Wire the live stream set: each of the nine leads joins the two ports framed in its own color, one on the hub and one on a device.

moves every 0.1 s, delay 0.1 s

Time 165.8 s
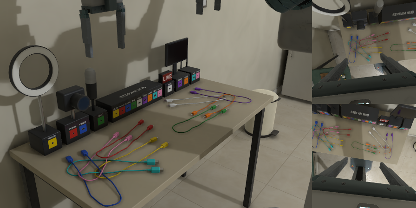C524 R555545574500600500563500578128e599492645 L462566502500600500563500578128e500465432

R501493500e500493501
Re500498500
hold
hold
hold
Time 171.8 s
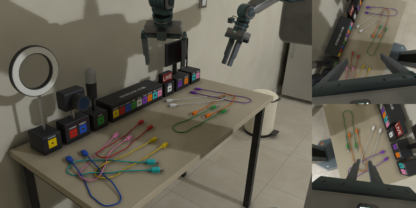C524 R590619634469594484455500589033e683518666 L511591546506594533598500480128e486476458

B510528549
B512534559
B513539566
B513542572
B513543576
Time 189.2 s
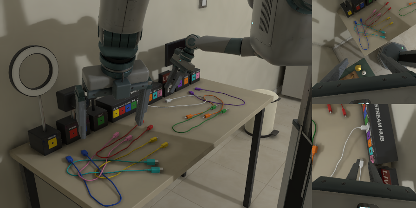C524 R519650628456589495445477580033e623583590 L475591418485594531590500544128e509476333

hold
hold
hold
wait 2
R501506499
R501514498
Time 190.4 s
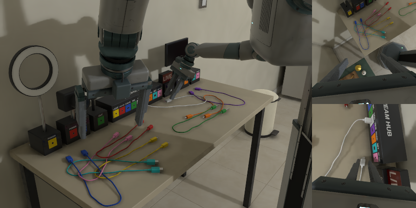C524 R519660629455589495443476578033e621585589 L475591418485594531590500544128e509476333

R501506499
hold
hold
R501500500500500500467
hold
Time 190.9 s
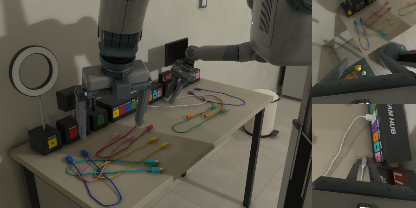C524 R519663629455589495442476578033e620586588 L475591418485594531590500544128e509476333

hold
R501501499
hold
hold
R501490499e501500499
R501479500500501500500
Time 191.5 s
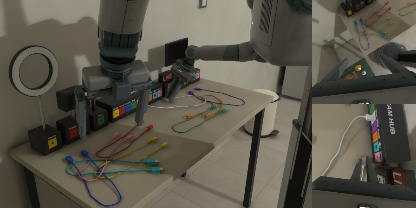C524 R519663629455589495443476578018e620586588 L475591418485594531590500544128e509476333

R502468502500508500500
R506466504498516499500
R509470506496527498500
R510475508493536498500
R512482510492542498500e498519477
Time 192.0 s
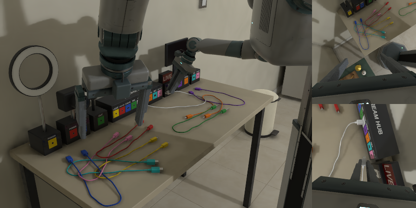C524 R520652630456590500455478587018e623585587 L475591418485594531590500544128e509476333

R513487512492545499500
R515492513492546500500
R515495514492546501500
R515499515492545502500
R514502517492544503500
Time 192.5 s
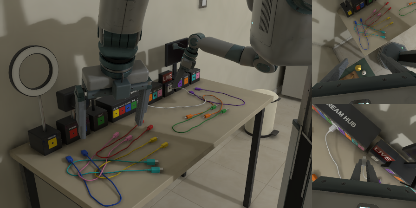C524 R526647635463591517522491597018e621594576 L475591418485594531590500544128e509476333

R510508518494538503500
R505513517495531503500
R499516515498519502500e476513489
R495517512
R495512507500503500500
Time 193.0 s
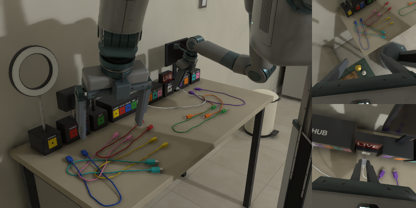C524 R528652643469591526564500577018e612602568 L475591418485594531590500544128e509476333

R498506503
hold
hold
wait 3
R499499501
R497499502
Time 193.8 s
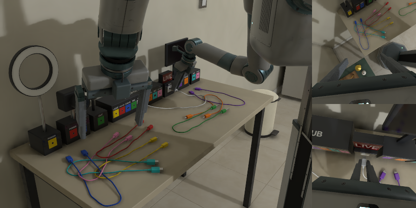C524 R527654644469592526565500576018e609603568 L475591418485594531590500544128e509476333

R496499503
R496499504
R496499504
R496499504
R495499504
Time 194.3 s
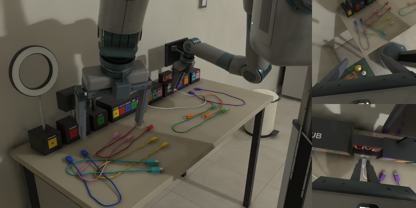C524 R526654645470592526565500576018e607603569 L475591418485594531590500544128e509476333

R494499505
R493499506
R491499507
R490499509
R488499510
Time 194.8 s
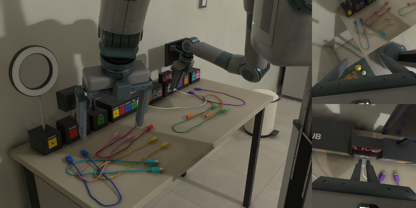C524 R526654646471593525565500576018e606602571 L475591417485594531590500544128e509476333

R487498511
R489499510
R489498510
R487498511
R485498513
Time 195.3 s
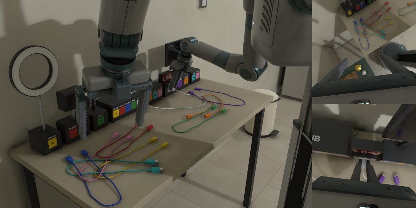C524 R524655647472593524565500576018e604601573 L476591417485594531590500544128e509476333

R500501501500500500500
hold
hold
hold
hold
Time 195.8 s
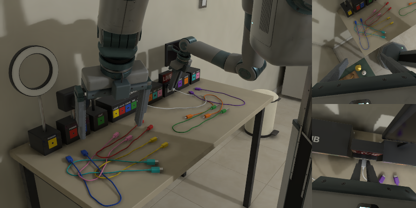C524 R524655647473593523565500576018e603601573 L475591418485594531590500544128e509476333

hold
R501500500500500501510
R501499499
R503495498
R504490497
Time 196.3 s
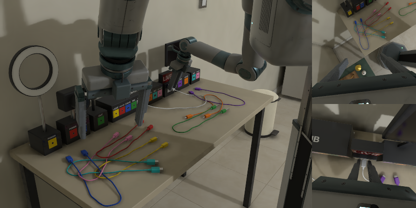C524 R524655647472593524565500576028e604601573 L475591418485594531590500544128e509476333

R506483495
R509478495500500500505
R518476498500504500500
R530478503499510500500
R544488511499521500500
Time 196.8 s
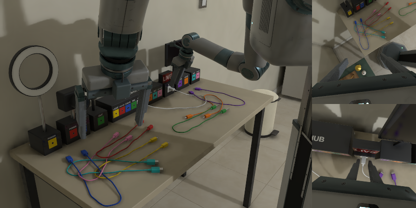C524 R527648646472593524565500576033e607601573 L475591418485594531590500544128e509476333

R554499518499529500500
R555509520499532499500
R549516519499529499500
R534519514499520499500
R521520508
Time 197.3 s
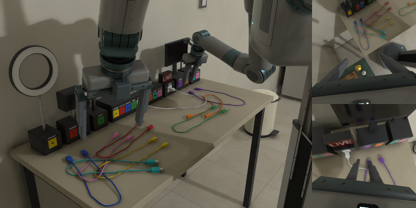C524 R547648652483594531588501547033e611603567 L475591418485594531590500544128e509476333

R510513504500504500500
hold
hold
hold
R500507500500501499500
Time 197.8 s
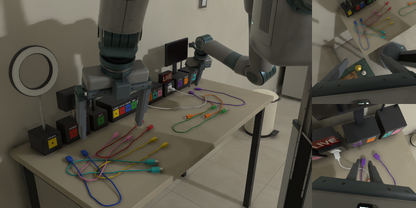C524 R552654654486594531592501539033e611603565 L475591418485594531590500544128e509476333

R499515500
R499522500501501499500
R499523500501501499500
R500520500
R501516500
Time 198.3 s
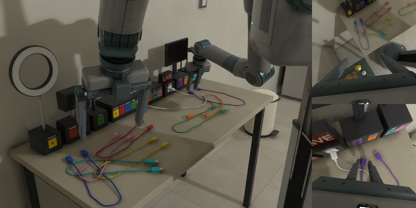C524 R551661655488594532593500537033e609604564 L475591418485594531590500544128e509476333

R501511499
R501506499
hold
R501500500
hold
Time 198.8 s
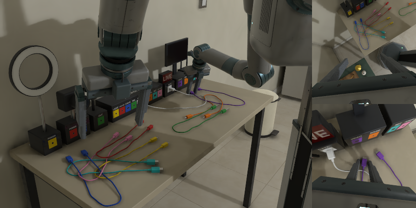C524 R551665654488594532593499537033e608605563 L475591418485594531590500544128e509476333

R501499500500500500467
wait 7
R501499500
hold
hold
R501490500
R501480499
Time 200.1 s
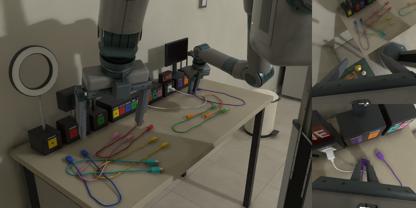C524 R551665655488594532593499537018e608605564 L475591418485594531590500544128e509476333

R497466495500499501500
R491459489500498501500
R477460475500495500500
R464468462500491500500
R453480451500487500500
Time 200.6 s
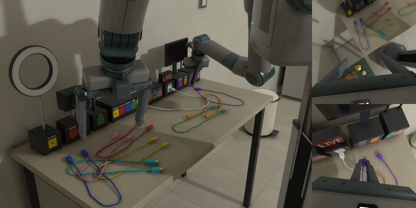C524 R547651650486594532592499540018e610604564 L475591418485594531590500544128e509476333

R448490445499485500500e483510485
R446496443499483501500
R445499442499483501500
R445500442500482501500
R444500443500483501500
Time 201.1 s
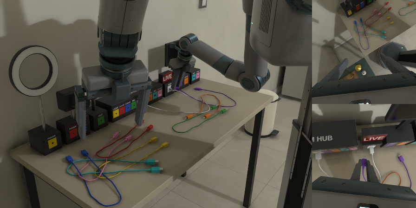C524 R524648627480594528580499559018e603608559 L475591418485594531590500544128e509476333

R445502445500484501500
R447504449499486501500
R452510460499489501500
R459516474499493501500
R470519488500496501500
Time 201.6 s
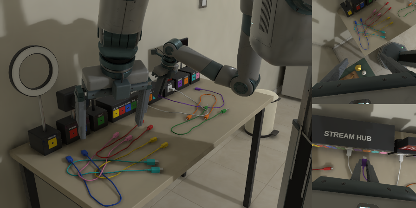C524 R502650607474594523566500575018e593611554 L475591418485594531590500544128e509476333

R482518498
R491512502
hold
hold
hold
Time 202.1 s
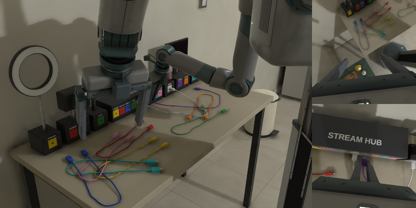C524 R495656606473593523565500576018e588611553 L475591418485594531590500544128e509476333

hold
hold
R499500501
R497500502
R496500503
R496500504
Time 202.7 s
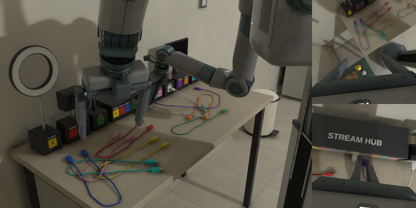C524 R494656606473593523565500576018e587611553 L475591418485594531590500544128e509476333

R496499504
R496499504
R496499504
R495499505500500500500
R494499506
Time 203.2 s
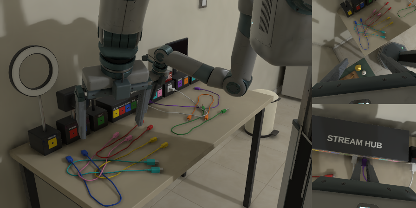C524 R493656607473594523565500576018e585611554 L475591418485594531590500544128e509476333

R493499507
R493499507
R492499508
R492499507
R491499509
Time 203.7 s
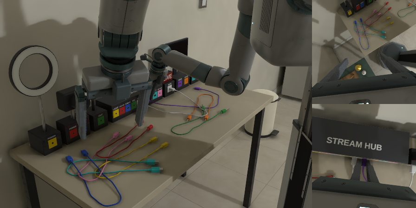C524 R492656608474594522564500576018e583610556 L475591417485594531590500544128e509476333

R489500510
R488500511
R499501502500500500500
R499500502501500502500
hold
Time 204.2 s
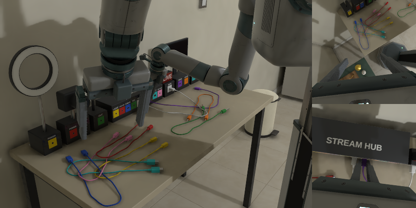C524 R492656608476595521565500576018e581610557 L476591417485594531590500544128e509476333

hold
hold
hold
R498499502501500502510
R499498502501500502509
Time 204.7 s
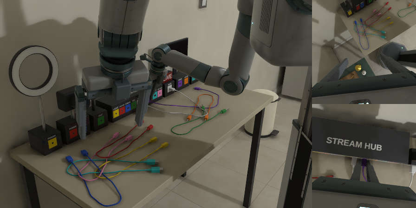C524 R492656608475594521565500576018e583610556 L475591417485594531590500544128e509476333

R502495500
R505490497
R507483495
R509477496500500501506
R516475502500499500500
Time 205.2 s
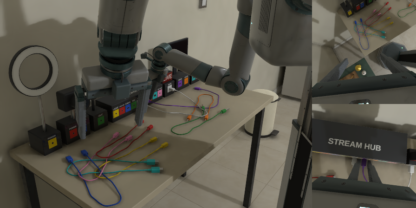C524 R492654608473594522565500576027e584611556 L475591418485594531590500544128e509476333

R524476511
R536483525501497500500
R546490538501496501500
R553497548501495501500
R556500553501494501500
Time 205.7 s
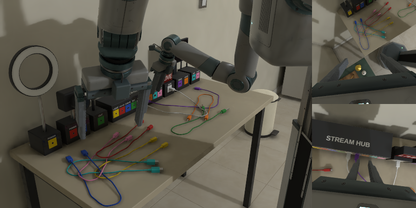C524 R501646612472593522563500578033e593609560 L475591418485594531590500544128e509476333

R557501555501493501500
R557502555501493502500
R557502555501493502500
R556502555502493502500e536478520
R557502555502492501500e532478520
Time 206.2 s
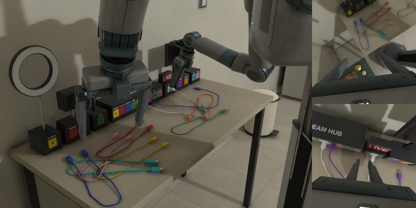C524 R524646634468593520555501583033e613601570 L475591418485594531590500544128e509476333

R557502555502493501500
R556503554501493501500
R553503552501494501500
R547506546501496501500
R540509538501497501500
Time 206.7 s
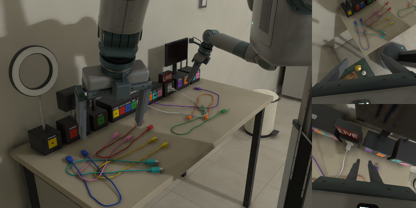C524 R550648659464592517545501589033e625591579 L475591418485594531590500544128e509476333

R528513526
R516515515
R507511506
hold
hold
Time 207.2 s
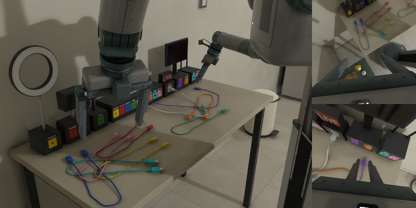C524 R561653670463591517542501591033e626587584 L475591418485594531590500544128e509476333

R501499499501500500500
hold
hold
R505500498
R509503496500501499500
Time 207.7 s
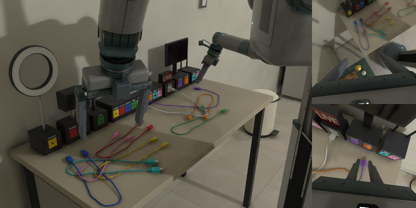C524 R561654670463591518542500591033e626587584 L475591418485594531590500544128e509476333

R512509494
R512514493499501498500
R509519495
R504520497
R498518501
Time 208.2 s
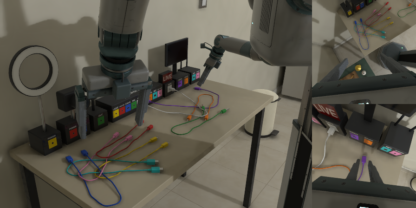C524 R565658668465592517543500590033e627588582 L475591418485594531590500544128e509476333

R494513503
R492508504
R492505503
R494502502
R496500502
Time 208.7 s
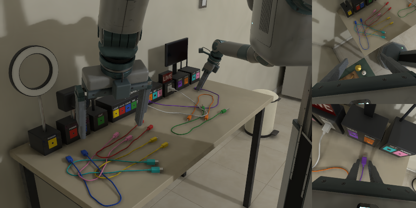C524 R563664670465592517543500590033e623589583 L475591418485594531590500544128e509476333

hold
R500499500
hold
R501499499500500500467
hold
